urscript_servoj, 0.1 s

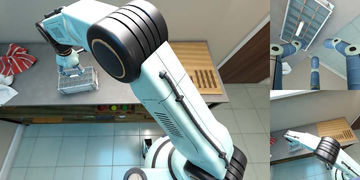R joints -50 43 72 2 53 -141, 395 518 213, 2 18 -98, -99 -16 -5, 41, tips 0 -29 147, 24 14 147, -24 14 146. Torso joints 308. Base. Camera 31 209 739, 43 -1 -90, -1 -100 0
servoj([-0.8792, 0.7484, 1.2493, 0.0355, 0.9282, -2.4583])
rq_move(182)
set_thumb([0.000, -0.029, 0.147])
set_index([0.024, 0.014, 0.147])
set_middle([-0.024, 0.014, 0.146])
set_torso([0.308])
set_base([0.000, 0.000, 0.0000])

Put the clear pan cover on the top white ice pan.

halt
